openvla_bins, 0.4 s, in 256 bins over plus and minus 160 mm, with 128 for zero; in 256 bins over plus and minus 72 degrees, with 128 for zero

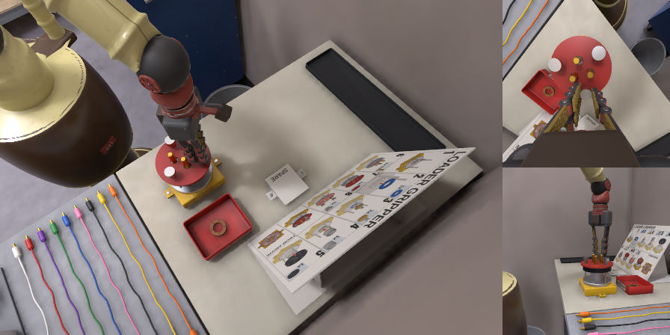R -119 -39 722, 5 42 91, 10 -91 41, 22. Base. Camera 784, -5 -41 -91

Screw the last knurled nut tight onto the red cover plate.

128 128 128 128 128 128 72 128 128 128
